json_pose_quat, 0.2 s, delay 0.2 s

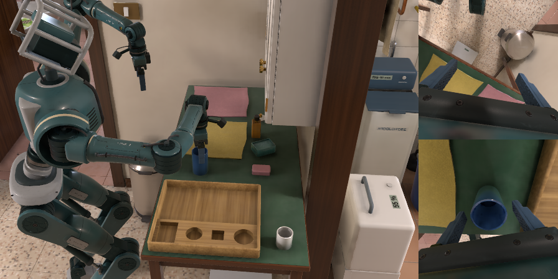R 487 -95 88, 0 -1 -100, -8 -100 1, 86. L 331 253 229, 0 0 -100, 0 100 0, 110. Base. Camera 210 -1403 1116, 19 79 -59, 97 -25 -2
{"right": {"position": [0.487, -0.095, 0.088], "rotation": [0.004, 0.999, -0.042, 0.001], "gripper": 0.086}, "left": {"position": [0.331, 0.253, 0.229], "rotation": [0.000, 0.000, 1.000, 0.000], "gripper": 0.110}, "base": [0.000, 0.000, 0.000]}

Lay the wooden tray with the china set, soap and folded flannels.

{"right": {"position": [0.487, -0.095, 0.067], "rotation": [0.004, 0.999, -0.041, 0.001]}}
